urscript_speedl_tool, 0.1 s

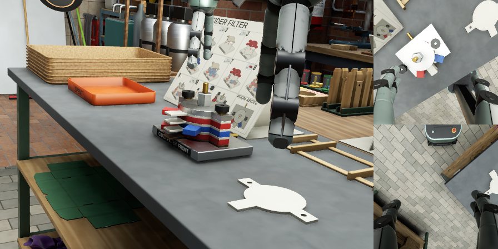R 88 86 399, 0 100 0, 15 0 99, 126, tips 0 -75 146, 12 74 147, -12 74 147. L 31 114 932, 0 100 0, -15 0 -99, 126, tips 0 75 145, 12 -74 147, -12 -74 147. Base. Camera 317, 2 27 96, 100 -9 0

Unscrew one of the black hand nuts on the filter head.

speedl(in_tool([0.000, 0.000, 0.000, 0.00, 0.00, 0.00]), a=5) # right
rq_move(0) # right
set_thumb([0.000, 0.000, 0.000]) # right
set_index([0.000, 0.000, 0.000]) # right
set_middle([0.000, 0.000, 0.000]) # right
speedl(in_tool([-0.008, -0.030, -0.007, 0.00, 0.00, 1.13]), a=5) # left
rq_move(14) # left
set_thumb([0.000, -0.080, 0.000]) # left
set_index([0.000, 0.080, 0.000]) # left
set_middle([0.000, 0.080, 0.000]) # left
set_base([0.000, 0.000, 0.00])
